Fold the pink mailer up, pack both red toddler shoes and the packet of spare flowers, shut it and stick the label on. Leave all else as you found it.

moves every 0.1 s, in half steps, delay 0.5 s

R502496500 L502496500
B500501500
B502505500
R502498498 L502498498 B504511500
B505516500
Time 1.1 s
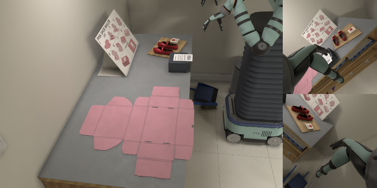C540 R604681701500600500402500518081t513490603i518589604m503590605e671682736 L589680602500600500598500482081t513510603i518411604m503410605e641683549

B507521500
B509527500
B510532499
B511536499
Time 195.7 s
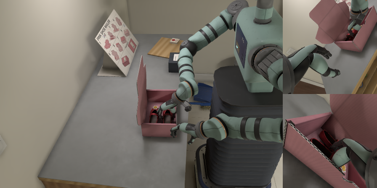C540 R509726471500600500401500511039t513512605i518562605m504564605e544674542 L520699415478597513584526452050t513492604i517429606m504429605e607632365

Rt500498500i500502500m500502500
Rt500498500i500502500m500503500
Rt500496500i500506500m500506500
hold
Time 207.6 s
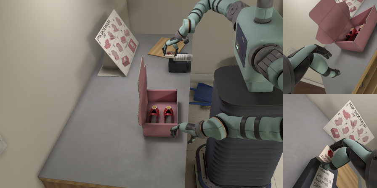C540 R523701573500600500404500527051t513512604i518576607m504574605e585650631 L520699415478597513584526452050t513492604i517429606m504429605e607632365

R484494397500494502500
R482494398500492502500
R480498400498492500500t498512499i500499500
R475502401498494500500
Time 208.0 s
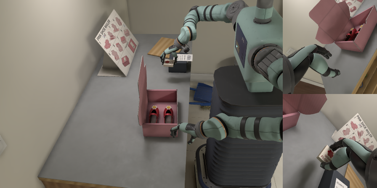C540 R519700547500600500402500521051t513512604i518576607m504574605e559663612 L520699415478597513584526452050t513492604i517429606m504429605e607632365

R471506402498494502500
R470508404498492502500
R471506412498492502500
R482502447
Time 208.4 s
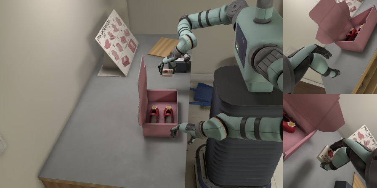C540 R515700523500600501401500515051t513512604i518576607m504574605e545665591 L520699415478597513584526452050t513492604i517429606m504429605e607632365

hold
hold
R503498505
R500504502
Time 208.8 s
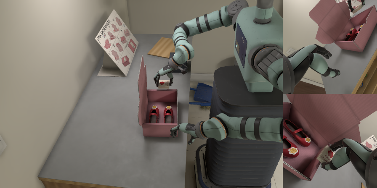C540 R508702501501600501401501510051t512512605i518576607m504574605e539666570 L520699415478597513584526452050t513492604i517429606m504429605e607632365

R491534502t501512498
R487564503
R489572504
R495568505
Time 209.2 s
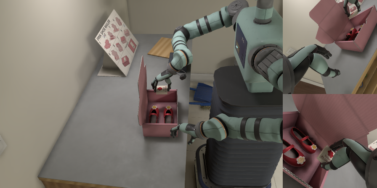C540 R506702496500600500400500509051t512512605i518576607m504574605e539666569 L520699415478597513584526452050t513492604i517429606m504429605e607632365

R499562504
R502556502
R502544502
R502528502
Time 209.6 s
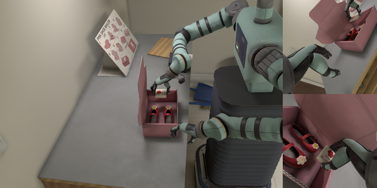C540 R504712496500600500400500509050t513512604i518577607m504574605e541672568 L520699415478597513584526452050t513492604i517429606m504429605e607632365

R504512503
R504502503
R502498502
hold
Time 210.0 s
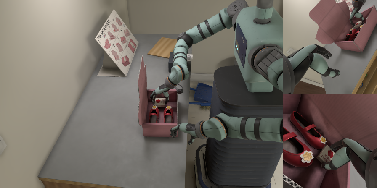C540 R503725497500600500400500509050t513512604i518577607m504574605e544676568 L520699415478597513584526452050t513492604i517429606m504429605e607632365

hold
hold
hold
R503496505
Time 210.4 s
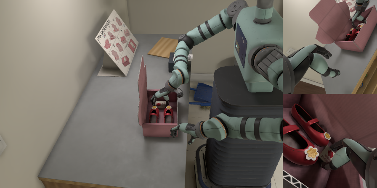C540 R503729497500600500400500509050t513512604i518577607m504574605e545678568 L520699415478597513584526452050t513492604i517429606m504429605e607632365

hold
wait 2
Rt499506500m500495500
Rt501500500i500499500m500499500
Rt500499500i500501500m500501500
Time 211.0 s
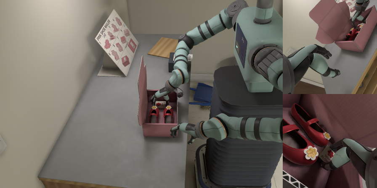C540 R503729497500600500400500509050t513512604i518577607m504574605e545678568 L520699415478597513584526452050t513492604i517429606m504429605e607632365

Rt500499500i500502500m500502500
Rt500498500i500503500m500502500
Rt500498500i500503500m500503500
Rt500497500m500503500
Rt500494500i500502500m500502500
Rt500492500i500503499
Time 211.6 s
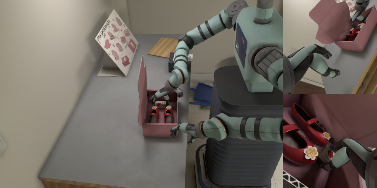C540 R503729497500600500400500509053t513510605i518577607m503576606e545678568 L520699415478597513584526452050t513492604i517429606m504429605e607632365

Rt500493500
Ri500501499
Ri500499499
R502492500i500498500
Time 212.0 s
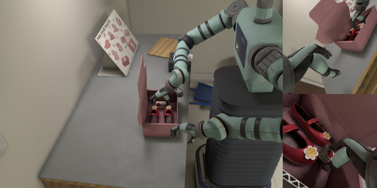C540 R503729497500600500400500509059t513508605i518580607m503579606e545678568 L520699415478597513584526452050t513492604i517429606m504429605e607632365

R502480500t500499500i500497500
R502478502i500498500
R502488502
hold
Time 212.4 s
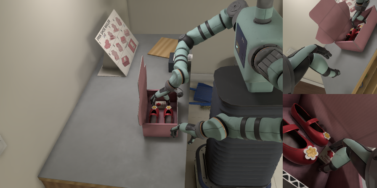C540 R503729497500600500400500509067t513501605i518582606m503579606e545678568 L520699415478597513584526452050t513492604i517429606m504429605e607632365

hold
R506458501e490482500
R512422502e483470505
R518416514500494500500e486468520
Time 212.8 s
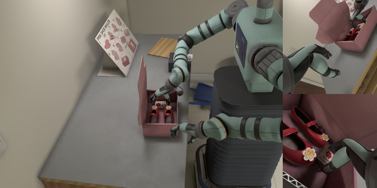C540 R503726497500600500400500509066t513500605i518579606m503579606e544677568 L520699415478597513584526452050t513492604i517429606m504429605e607632365

R523420527502486500500
R524424531502482502500
R525432529501482506500
R523444515501486516500
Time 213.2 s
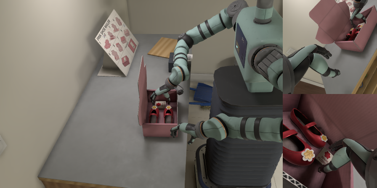C540 R504723497500600500400500509066t513500605i518579606m503579606e544676569 L520699415478597513584526452050t513492604i517429606m504429605e607632365

R522456500499492524500
R520462492498496528500
R518466491498496528500
R513478497498498518500
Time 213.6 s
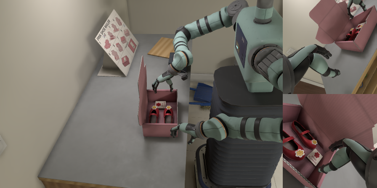C540 R508705501499600500400499501066t513500605i518579606m503579606e541669576 L520699415478597513584526452050t513492604i517429606m504429605e607632365

hold
hold
hold
hold
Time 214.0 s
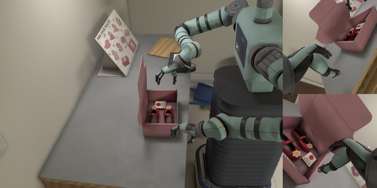C540 R512694502479598498402479493066t513500605i518579606m503579606e541667579 L520699415478597513584526452050t513492604i517429606m504429605e607632365

R504496501
R504490501e509512496 L504492503
R502476502e533544486 L504476503500500502500e502484498
R502460502e560566474 L504460501e502466500
R504454503502500502500e579570455 L504452501e498454500
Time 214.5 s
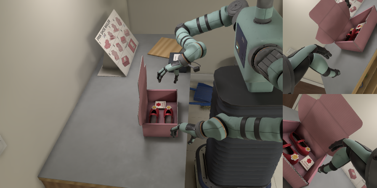C540 R513693502474597498404474493066t513500605i518579606m503579606e541667579 L520699415478597513584526452050t513492604i517429606m504429605e607632365

R506458501502500502500e590564441 L504454501e494450501
R504468501e598558430 L502466500e490456500
Re598558420 L502482502e490472500
R499500504e567544440 L502494502
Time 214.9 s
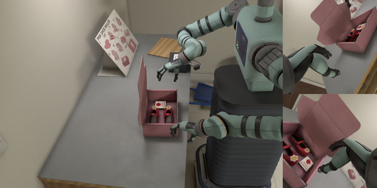C540 R513689501475597498404474493066t513500605i518579606m503579606e544672577 L520696415477596513584526452050t513492604i517429606m504429605e608630365

Re526522473
hold
hold
R504496503500500500500
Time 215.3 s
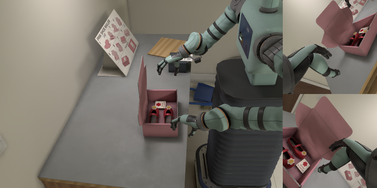C540 R513681501475597498404475492066t513500605i518579606m503579606e563686564 L521688415477596513584526452050t513492604i517429606m504429605e607620365

B497505499
B492518497
B486532494
B482539493
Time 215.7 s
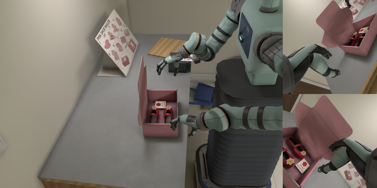C540 R513681502474597498404474492066t513500605i518579606m503579606e572692557 L520688415477597513584526452050t513492604i517429606m504429605e606619365

B482539493
B486532494
B492518497
hold
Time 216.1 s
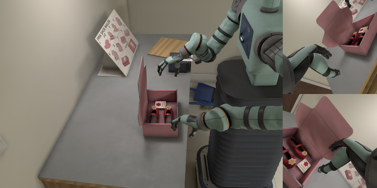C540 R514682499474597498404474493066t513500605i518579606m503579606e574692553 L521687412477597512583526451050t513492604i517429606m504429605e607619362

hold
hold
hold
hold
